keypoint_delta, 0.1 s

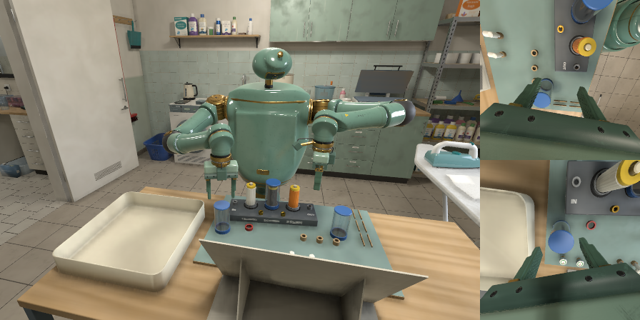R -66 459 754, -2 100 -1, 99 2 14, 72. L 276 421 781, 0 100 0, 31 0 95, 70. Base. Camera 1479, 0 40 92, 100 0 0

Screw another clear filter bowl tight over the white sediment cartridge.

R500500500 L515506492462500503540499496 B500500500
